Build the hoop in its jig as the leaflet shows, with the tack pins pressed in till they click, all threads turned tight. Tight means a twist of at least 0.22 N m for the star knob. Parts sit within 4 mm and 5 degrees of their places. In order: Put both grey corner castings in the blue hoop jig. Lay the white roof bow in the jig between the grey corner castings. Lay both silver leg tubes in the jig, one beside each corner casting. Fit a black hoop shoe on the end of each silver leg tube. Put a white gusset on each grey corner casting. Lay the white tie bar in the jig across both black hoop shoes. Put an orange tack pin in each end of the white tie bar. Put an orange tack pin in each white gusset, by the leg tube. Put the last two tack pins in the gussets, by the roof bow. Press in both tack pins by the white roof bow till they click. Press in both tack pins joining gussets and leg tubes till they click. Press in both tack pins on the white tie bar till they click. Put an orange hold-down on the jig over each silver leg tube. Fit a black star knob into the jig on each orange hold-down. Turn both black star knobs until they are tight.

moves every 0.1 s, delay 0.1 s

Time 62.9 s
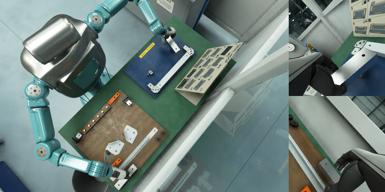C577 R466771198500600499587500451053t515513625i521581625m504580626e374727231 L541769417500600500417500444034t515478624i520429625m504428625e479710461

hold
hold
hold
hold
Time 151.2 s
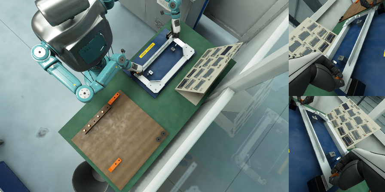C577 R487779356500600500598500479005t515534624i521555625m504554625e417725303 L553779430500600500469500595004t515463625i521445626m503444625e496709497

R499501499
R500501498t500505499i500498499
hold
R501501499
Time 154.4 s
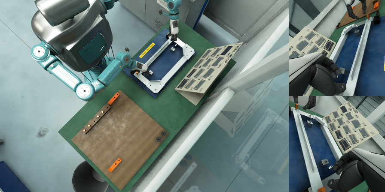C577 R497771354499600500598501482025t515527624i521567625m504567625e421720306 L546771419500600501478499598025t515473624i521433626m504433625e498709496

R546499490500497499500 L471500454500511500500
R537500492500497499500 L471500454500511501500
R524501494 L471500455499512501500e518502473
R512500497500499499500 L472500457499511500500
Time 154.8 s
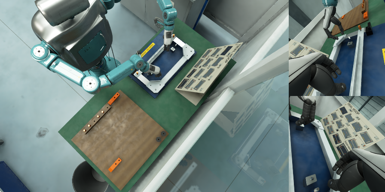C577 R515771350499600500599501487025t515527624i521567625m504567625e428718316 L534771400500600501494499600025t515473624i521433626m504433625e505711487

R504500499 L474499459500510500500
L479500467500508500500
L487500478500506500500
L493500489
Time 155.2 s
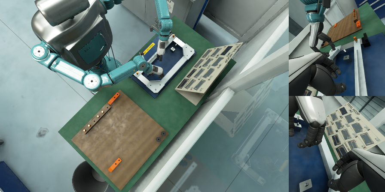C577 R518771349500600500599500488025t515527624i521567625m504567625e429719318 L524771383500600501509499600025t515473624i521433626m504433625e511712475

hold
hold
hold
hold
B500499499
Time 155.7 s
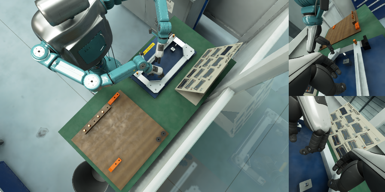C577 R518771349500600500599500488025t515527624i521567625m504567625e429719318 L522771380500600501512499599025t515473624i521433626m504433625e512712472

B499495493
B498489482
B496481469
B495474457
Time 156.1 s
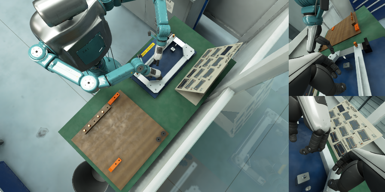C577 R514771342500600500599500484025t515527624i521567625m504567625e425719315 L518771373499600501515500599025t515473624i521433626m504433625e512712468

B493467447
B492462439
B490459433
B489457429
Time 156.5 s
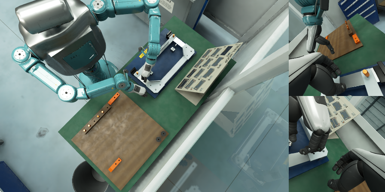C577 R487771312500600500595500467025t515527624i521567625m504567625e398719302 L497771342500600501532499595025t515473624i521433626m504433625e508712439

B489456427
B490457427
B490459431
B491461436
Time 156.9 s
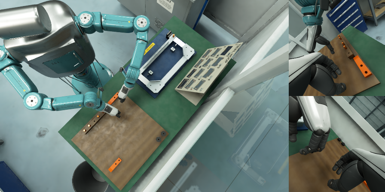C577 R445771282500600500585500447025t515527624i521567625m504567625e356719292 L461771309500600501553499585025t515473624i521433626m504433625e495712401

L500500501499500500500 B492466444
B494472453
B496478464
B497485476
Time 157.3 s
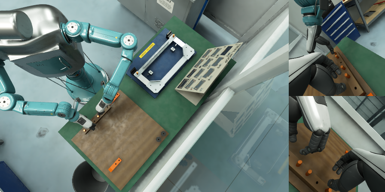C577 R408771265500600500574500433025t515527624i521567625m504567625e318719292 L429771289500600500567499574025t515473624i521433626m504433625e475712370

B499493489
hold
hold
hold
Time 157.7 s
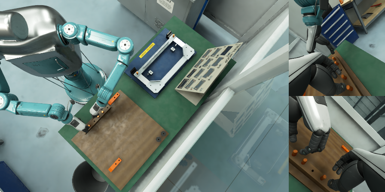C577 R405771264500600500573500431025t515527624i521567625m504567625e314719292 L426771287500600500568500573025t515473624i521433626m504433625e473712367

hold
hold
hold
R504506501500499500500 L503506502500499500500
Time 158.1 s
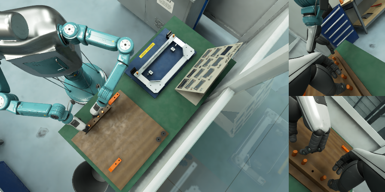C577 R405771264500600500573500431025t515527624i521567625m504567625e314719292 L426771287500600500568500573025t515473624i521433626m504433625e473712367

R508511503500498500500 L505511504500498500500
R507513503 L505513503
R503512501 L502511501
R500508500 L500507500
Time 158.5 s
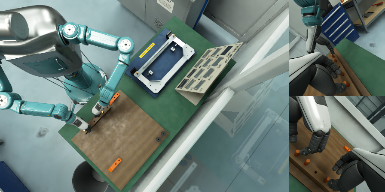C577 R407775265500600500574500433025t515527624i521567625m504567625e316721293 L427775288500600500567500574025t515473624i521433626m504433625e473713368

hold
hold
R500500500
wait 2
L501500500
R501500500
L501500500
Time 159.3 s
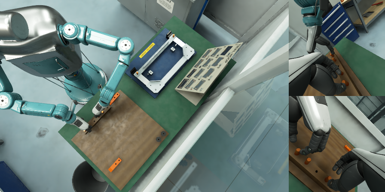C577 R407776265500600500574500433025t515527624i521567625m504567625e317722294 L427776288500600500567500574025t515473624i521433626m504433625e473714368

hold
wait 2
R499504500 L499504500
R499509500 L499509500
R499516500 L499515500
